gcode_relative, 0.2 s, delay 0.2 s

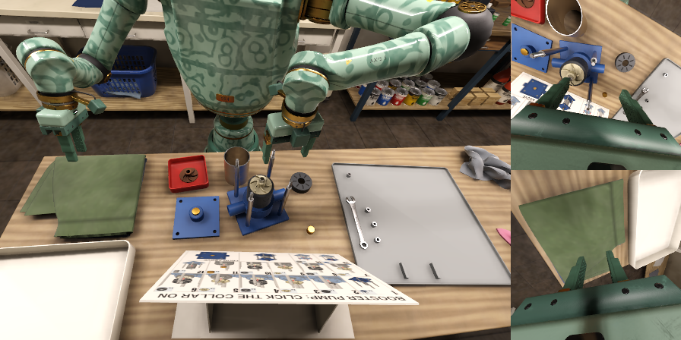R 445 -316 172, 34 -2 -94, 91 25 33, 38. L 386 204 219, 0 0 -100, -40 91 0, 92. Base. Camera 770 148 660, -59 -2 -81, -14 99 8

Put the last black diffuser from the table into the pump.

T2 G91 G1 X-19.6 Y24.2 Z-33.0 A0.2 B0.0 C-3.1 S91.7
